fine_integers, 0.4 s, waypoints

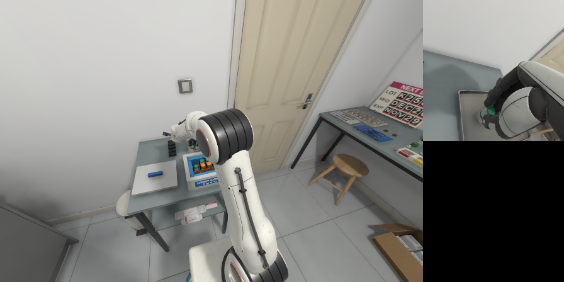R 731 60 64, 13 -8 -99, 81 -57 15, 13, tips 21 48 177, 33 83 178, 9 82 178, -14 58 92, -30 56 84. Base. Camera 24 135 709, 73 -20 -65, -26 -97 0
73098,5975,6364,26666,13878,1101,1344,2143,4778,17667,3344,8263,17799,856,8242,17785,-1399,5763,9241,-3020,5569,8368,0,0,0

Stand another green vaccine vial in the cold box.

72943,5983,9685,26926,13433,1065,0,2235,5446,17488,3270,7788,17694,860,7993,17689,-1392,5807,8546,-2902,5705,7847,1,6,0
